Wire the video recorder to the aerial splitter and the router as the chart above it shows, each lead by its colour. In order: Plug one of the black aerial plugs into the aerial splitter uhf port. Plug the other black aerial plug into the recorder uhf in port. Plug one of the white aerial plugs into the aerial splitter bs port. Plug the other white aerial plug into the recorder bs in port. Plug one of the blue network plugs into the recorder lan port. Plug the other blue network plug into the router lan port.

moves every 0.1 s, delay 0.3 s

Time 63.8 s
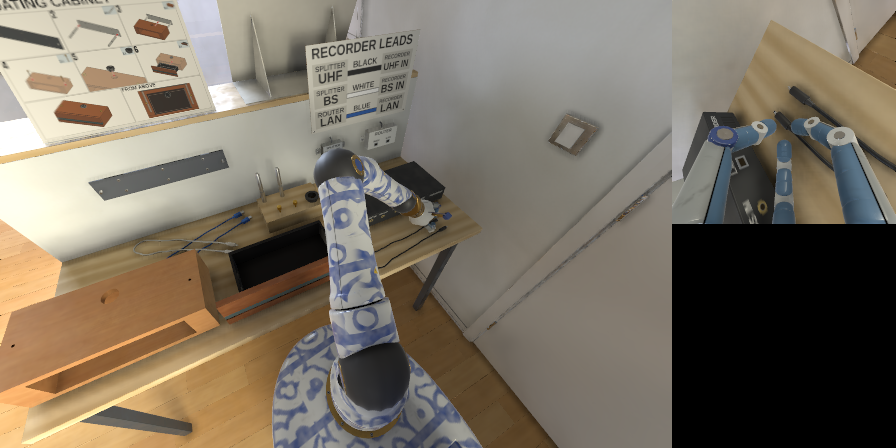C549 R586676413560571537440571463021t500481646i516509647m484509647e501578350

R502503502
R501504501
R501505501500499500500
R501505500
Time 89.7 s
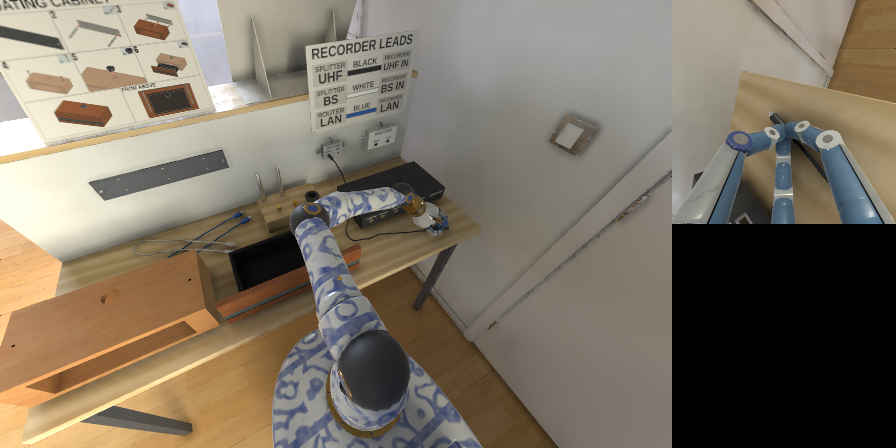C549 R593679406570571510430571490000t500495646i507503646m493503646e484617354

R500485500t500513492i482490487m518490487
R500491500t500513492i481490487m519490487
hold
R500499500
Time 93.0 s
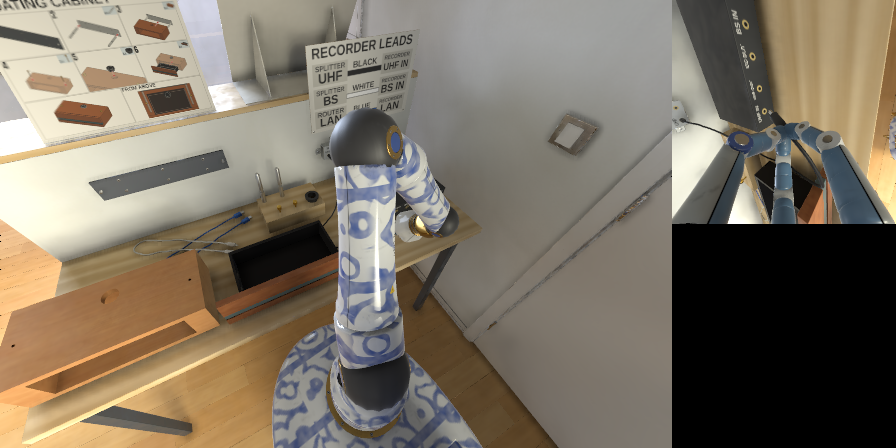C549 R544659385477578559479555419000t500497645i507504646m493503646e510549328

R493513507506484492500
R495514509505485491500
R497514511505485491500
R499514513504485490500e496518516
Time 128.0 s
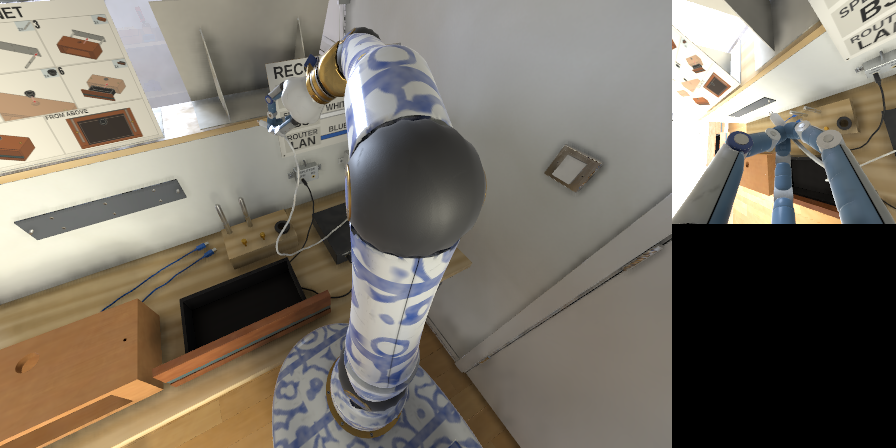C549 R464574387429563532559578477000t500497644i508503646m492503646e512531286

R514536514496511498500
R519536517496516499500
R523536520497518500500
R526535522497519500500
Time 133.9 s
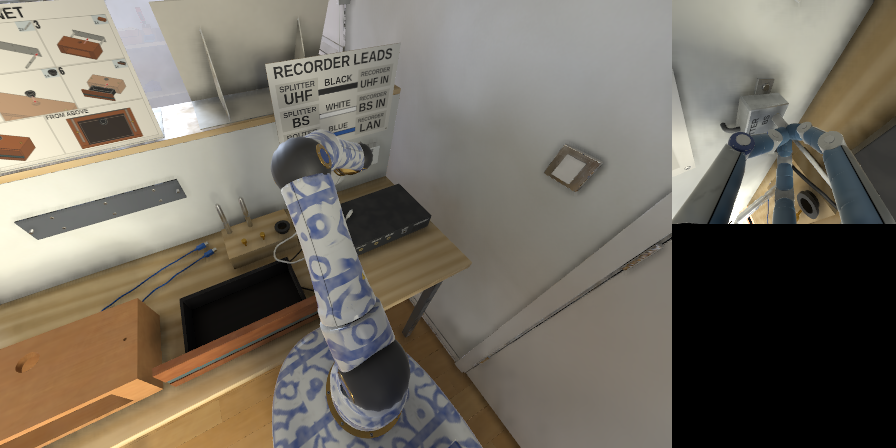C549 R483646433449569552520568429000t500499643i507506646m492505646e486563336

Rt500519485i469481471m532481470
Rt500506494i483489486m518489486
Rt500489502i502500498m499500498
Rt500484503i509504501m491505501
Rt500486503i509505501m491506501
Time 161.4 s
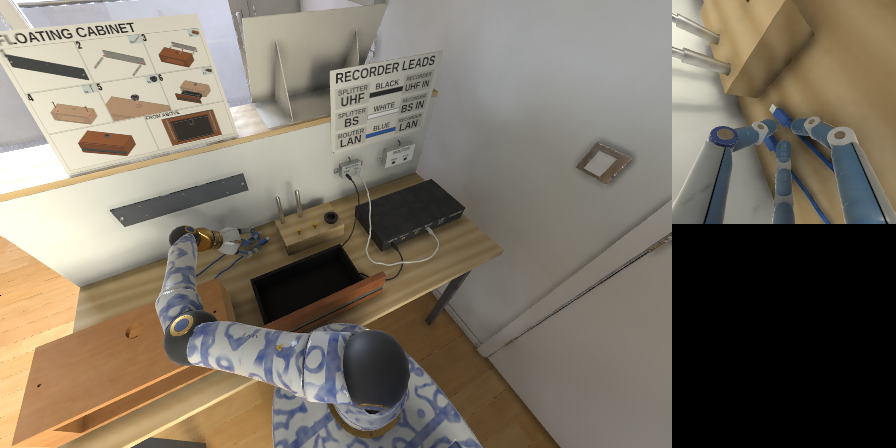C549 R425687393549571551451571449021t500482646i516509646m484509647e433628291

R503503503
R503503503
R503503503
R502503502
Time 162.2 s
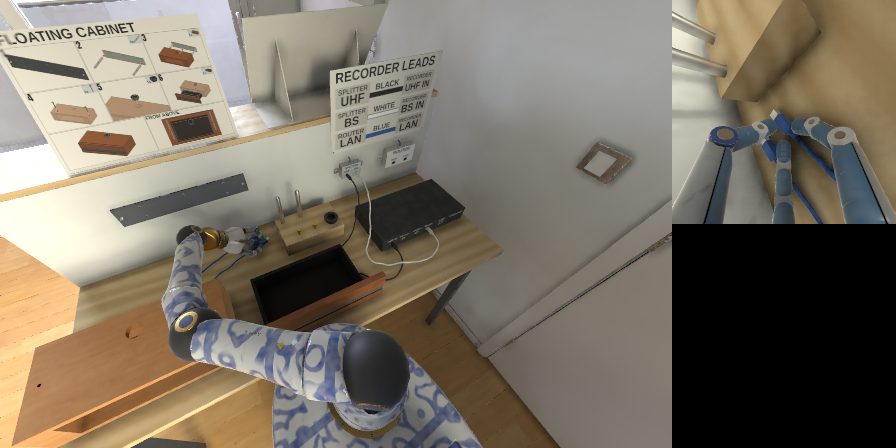C549 R428690395549571551451571449021t500482646i516509646m484509647e434630293

R500505500
R500499500
Ri500503501m500503501
R501499500
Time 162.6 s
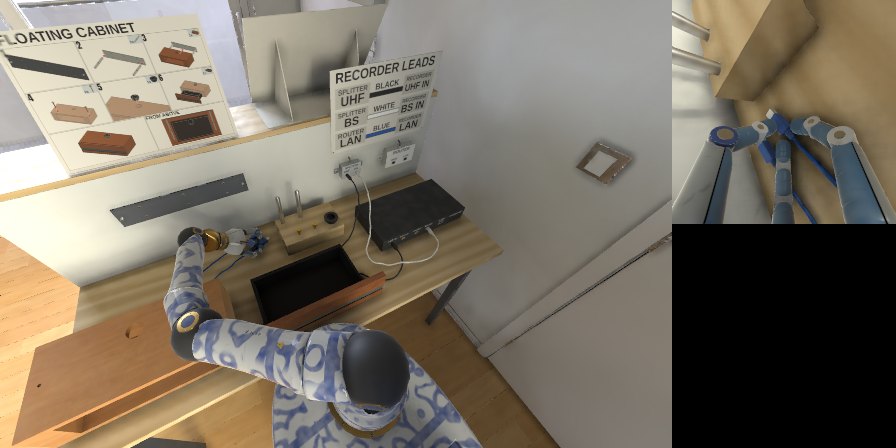C549 R428692396549571551451571449020t500482646i516508646m484508646e434631294

R501500500m500501500
hold
hold
R500500499t500502500i498499500m502499500
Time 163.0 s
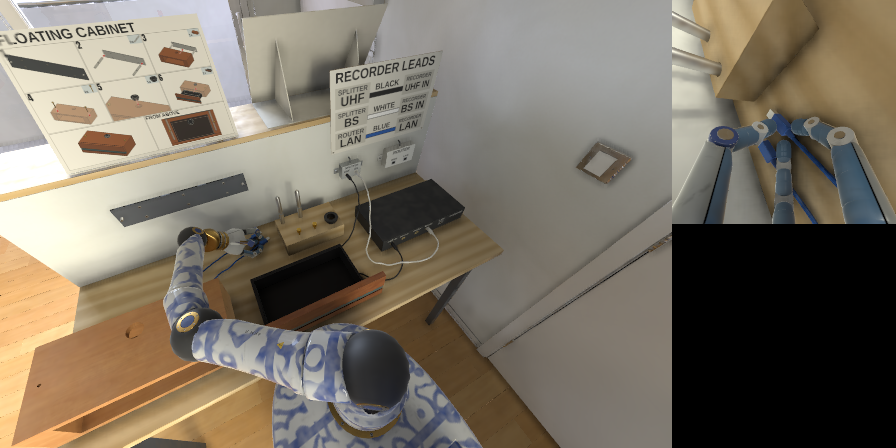C549 R428692395549571551451571449021t500482646i516509646m484509646e434630293

Rt500504500i496498500m504498500
R501499499t500504500
Rt500504500i496498500m504498500
Rt500504500i496498500m504498500
R500500500t500504500i496498500m504498500
Rt500504500i496497500m504497500
Rt500504500i496497500m504497500
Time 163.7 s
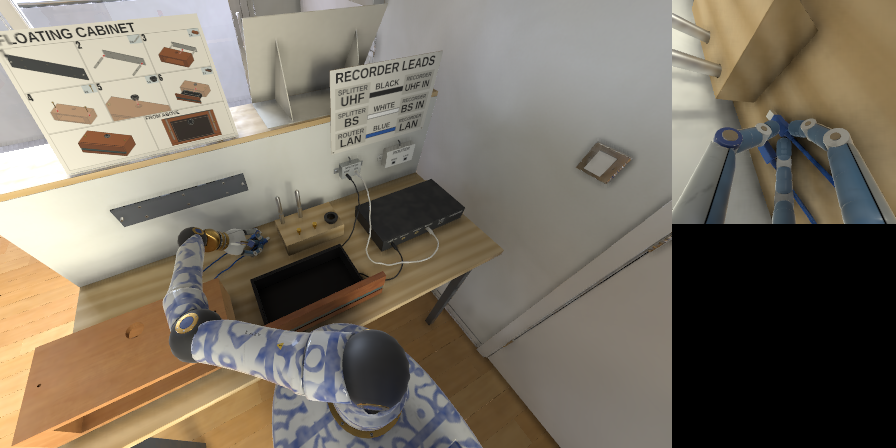C549 R428691395549571551451571449012t500486646i512507646m488507647e434630293

Rt500504500i500500499m500500499
Rt500505500i500501499m500501499
Rt500505500
Rt500505500
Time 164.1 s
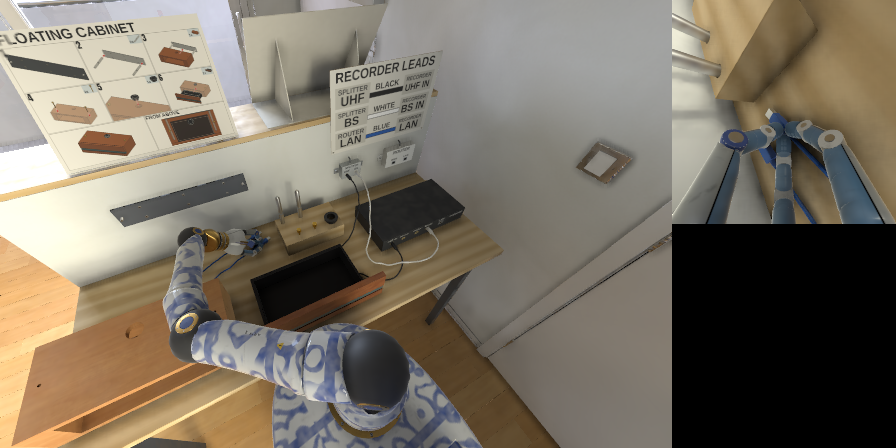C549 R428691395549571551451571449004t500491646i509505647m491505647e434630293

Rt500504497i493496497m507496497
Rt500504496i493495496m508495496
Rt500505496i492495496m508495496
hold
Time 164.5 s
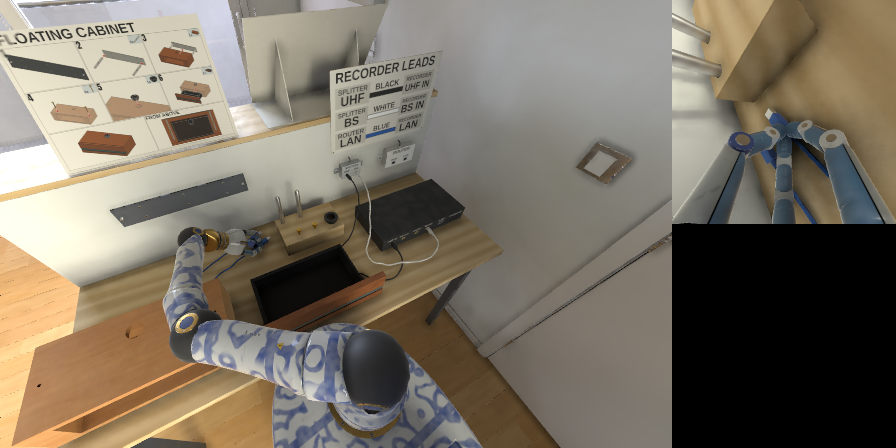C549 R428691395549571551451571449002t500495647i509506647m490506647e434630293

R500500500
hold
hold
hold
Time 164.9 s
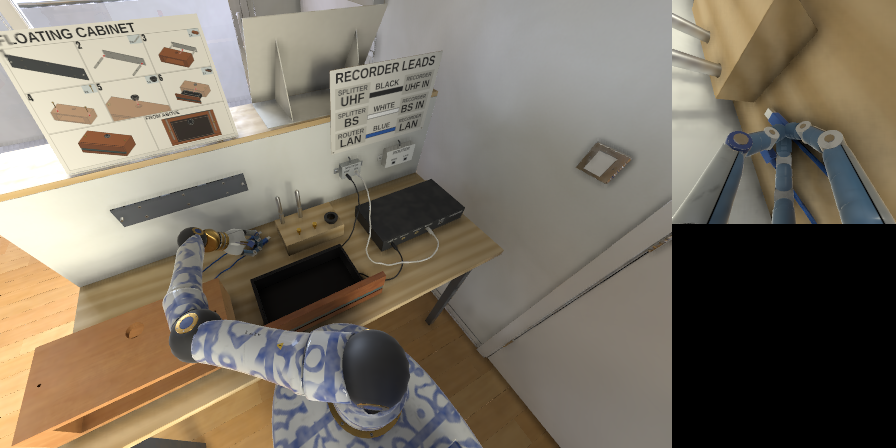C549 R428691395549571551451571449000t500494646i508504646m492504646e434630293

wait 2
R500498500
R500496500
R500493500t500506497i493496496m507496496
R500489500t500507497i492495496m508495496
R501483500t500508497i490494495m510494495
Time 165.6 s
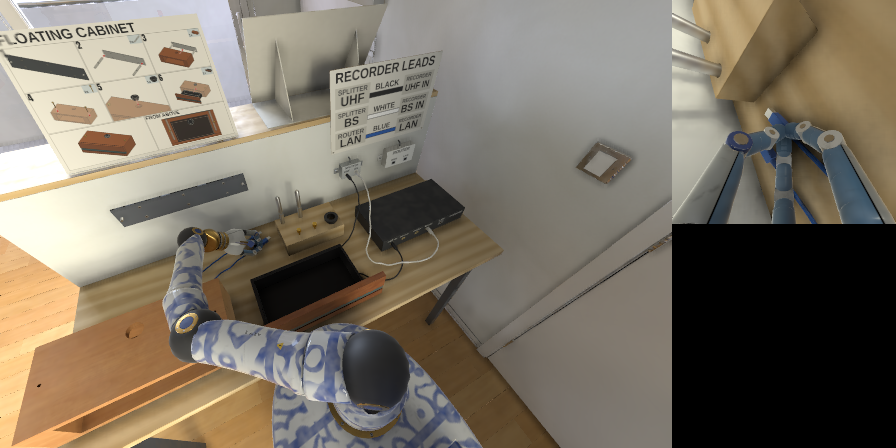C549 R428691395549571551451571449000t500494646i507504646m492504646e434630293

R501478500t500509496i489494494m511494494
R500481500t500509495i488493493m512493493
R500486500t500511494i487492492m513492492
Ri486492491m514492491
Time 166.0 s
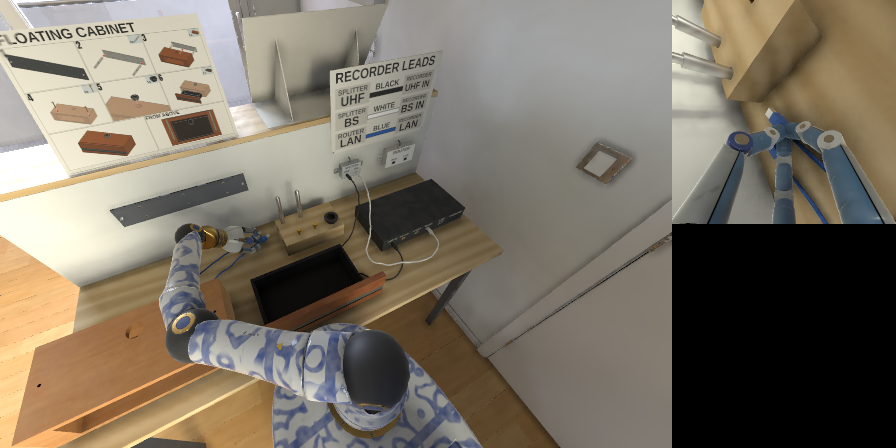C549 R428685395549571551450570449000t500495647i507504646m493504646e433626291

R500498500t500512493i485491490m515491490
Rt500513492i484491489m516491489
Ri483490488m517490488
Rt500514492i482490488m518490488
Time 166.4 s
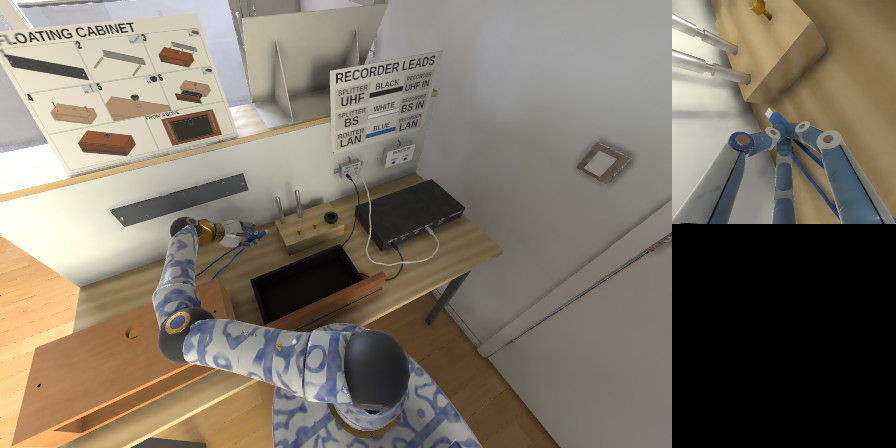C549 R428681395549571551450571449000t500495646i507504646m493504646e432624291

Rt500514491i481489487m519489487
R500498500t500516491i480488486m520488486
R500492500499498498500t500516490i479488485m521488485
R500483500499496497500t500517489i478488484m522488484
R499469500499494495500t500518489i477487483m523487483
R499457499499492494500t500518488i476487482m524487482
R499450499500491494500t500519488i476486481m524486481
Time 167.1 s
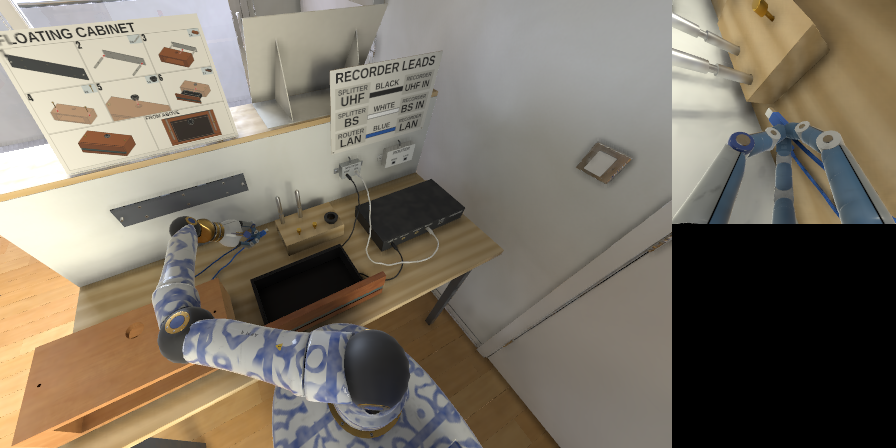C549 R428679395549570551452571448000t500496646i507504646m493504646e432624291

R499447500501491495500t500520487i475485480m525485480
R499445500502491496500t500520486i474485479m526485479
R499445500502492497500t500521486i473485478m527485478
R500445499503492498500t500522485i472484477m528484477
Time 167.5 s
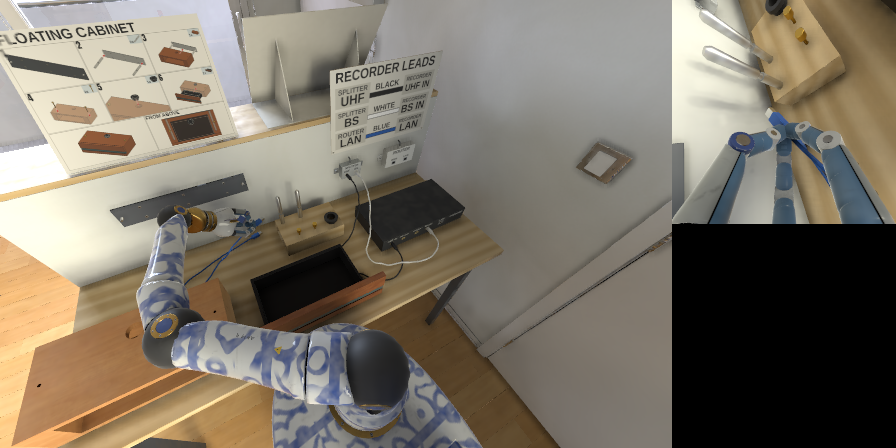C549 R427662395549567556464574443000t500496646i507504646m493504646e431616286

R500446499504492498500t500522484i472484475m528484475
R499446499505493498500t500523484i471483475m529483475
R499445500505493498500t500524483i470483474m530483474
R500446500505492499500t500524482i469482472m531482472
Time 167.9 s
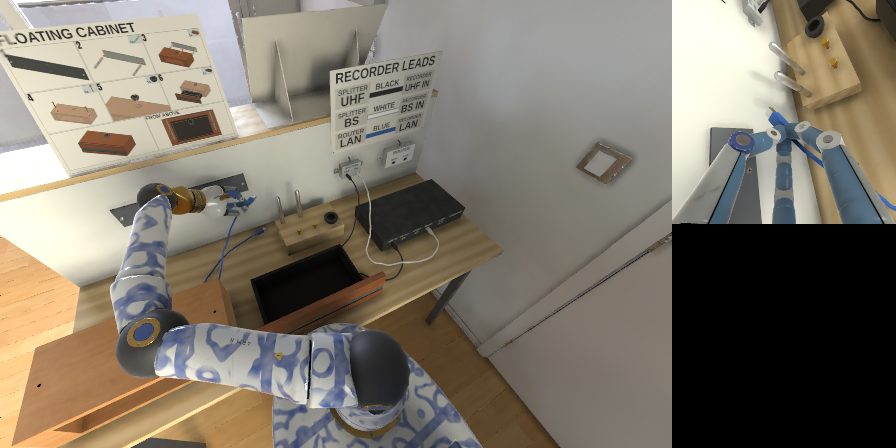C549 R427638395543564564474577441000t500496646i507504646m493504646e431604280

R500445500506492500500t500525481i469482471m531482471
R500446499507492500500i468482470m532482470
R500446500507492500500t500526480i467481469m533481469e506483491
R500446500507492500500i467481468m533481468e506485493
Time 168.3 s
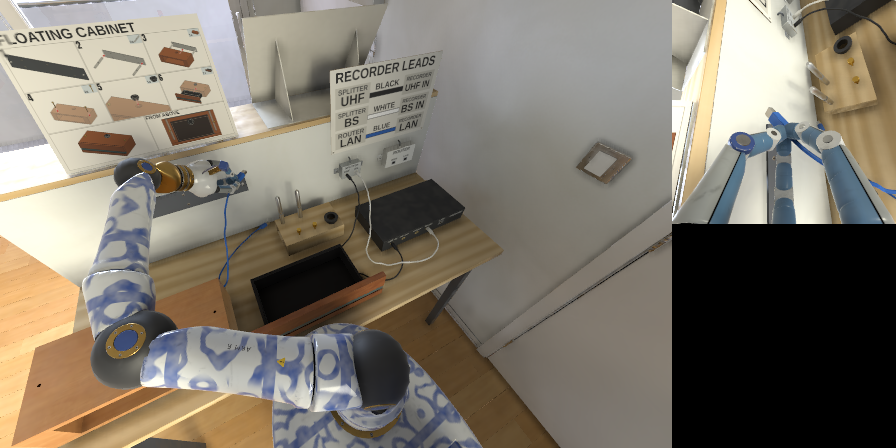C549 R426614395536558573483581444000t500497646i507504646m493504646e433593276

R499446500508492500500t500527479i466480467m534480467e507482493
R500446499508492500500i466480466m535480466
R501446500509492500500
R501446500509491501500
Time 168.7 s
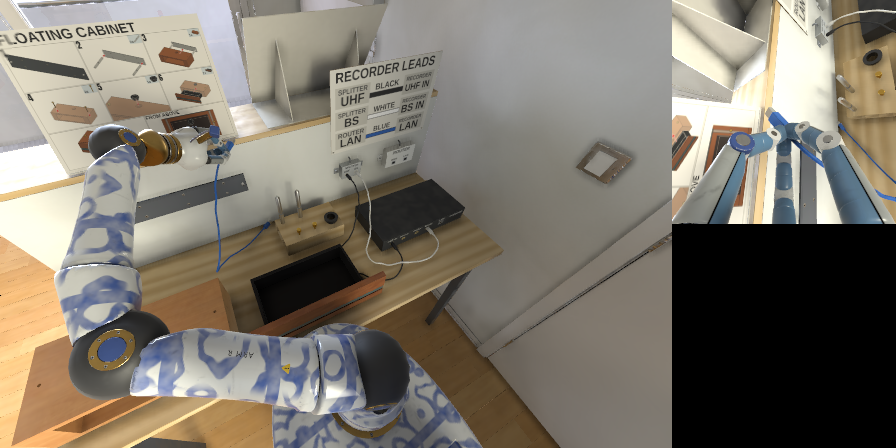C549 R426590395527551582489586450000t500497645i507504646m493504646e436584272

R500446500509491501500
R500447500509492501500
R500450500509492501500
R500458500509493501500
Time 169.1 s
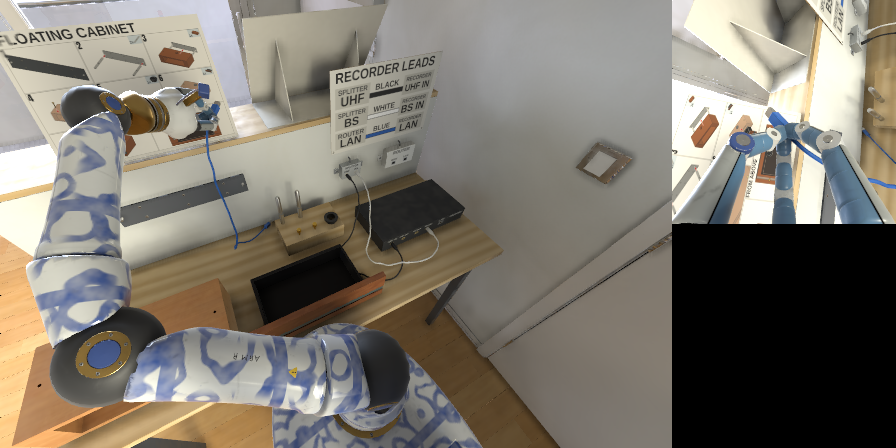C549 R425567395516541590494591460000t500497645i507504646m493504646e441575269

R500464499508494501500
R500469500506494501500e512485498
R501472500505495500500e512485499
R501473500506495501500
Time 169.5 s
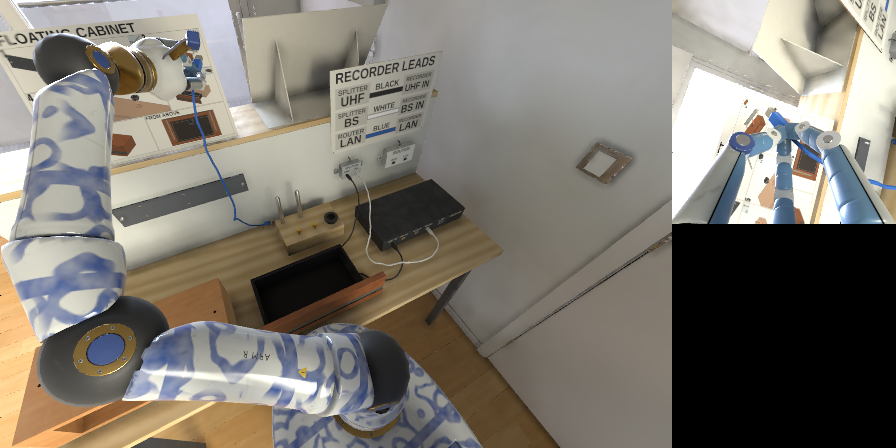C549 R425544395504528596497596472000t500497645i507504646m493504646e447566269

R500473500506495501500
R500473500506495501500
R501472501506495501500
R500468500506494501500
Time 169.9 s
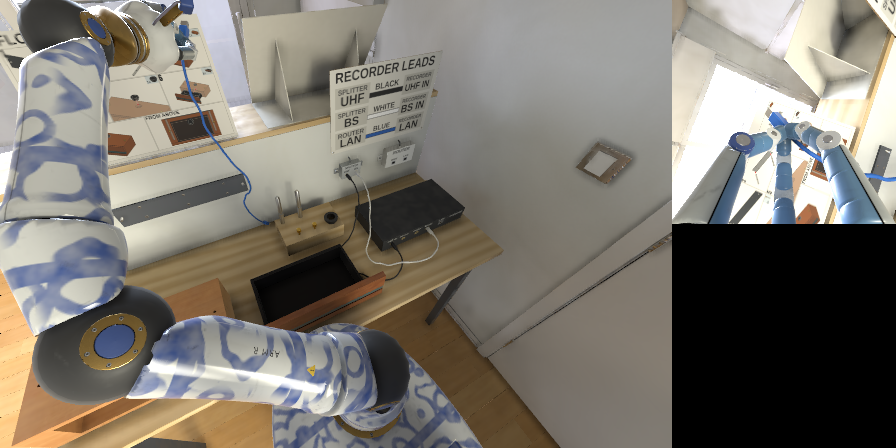C549 R425531395496520598497598480000t500497645i507504646m493504646e451560268

R500462500508493501500
R501455500510492501500
R501450501511491502500
R501446501511490502500
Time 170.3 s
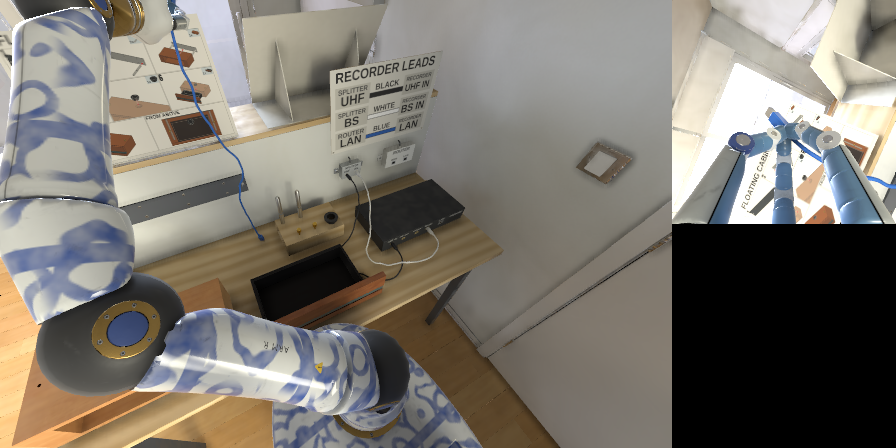C549 R425520395489513599497599487000t500497645i507504646m493504646e455556270

R501446501512489502500
R501446501512488503500e531479518
R502446501512489503500e531482523
R504449501511490502500e527487526
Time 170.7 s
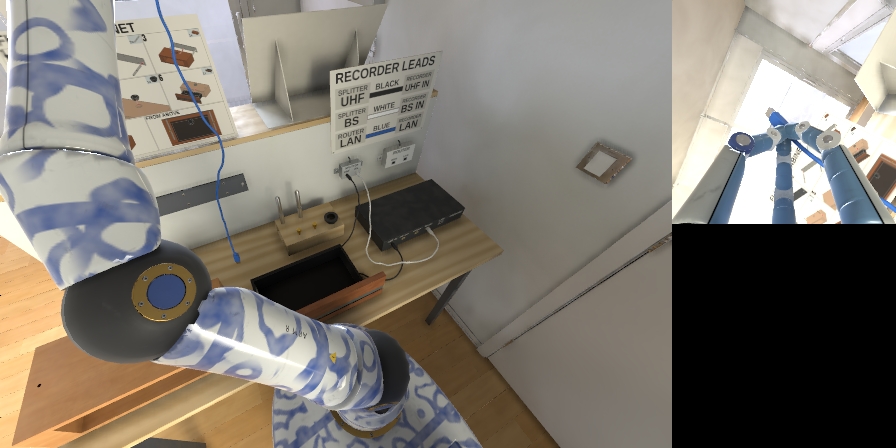C549 R424498395476498597496600501000t500497645i507504646m493504646e463549274

R506456502510491502500e522491527
R512469503507495501500
R519483504504499501500
R523494506501502500500
